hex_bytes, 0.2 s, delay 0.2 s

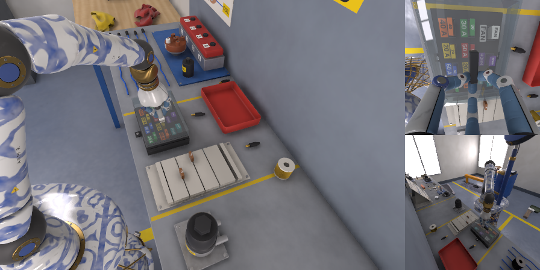R -116 578 555, 10 99 13, 99 -8 -14, 9, tips 0 -11 145, 13 9 146, -9 5 145. Camera 677, 4 77 63, 100 -5 0

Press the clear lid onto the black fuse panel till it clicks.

7F87F6840800800800C16800800800800800800800800800
